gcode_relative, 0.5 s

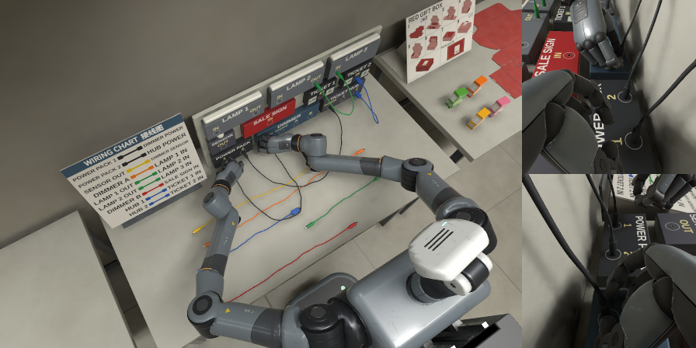R 744 -39 43, 79 6 -61, 11 97 23, 9, tips 17 28 108, 25 64 109, 6 44 75, -13 40 67. L 706 154 83, 77 -2 -63, -14 97 -21, 9, tips 17 -29 108, 26 -64 109, 6 -44 74, -13 -40 67. Base. Camera 128 351 1279, 37 -22 -90, -51 -86 0

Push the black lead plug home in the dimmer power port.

T1 G91 G1 X-4.5 Y-3.1 Z-1.6 A0.0 B0.0 C0.0 S8.7
T1 M100 (thumb) 1.2 0.4 -1.0
T2 G91 G1 X0.0 Y0.0 Z0.0 A0.0 B0.0 C0.0 S8.8
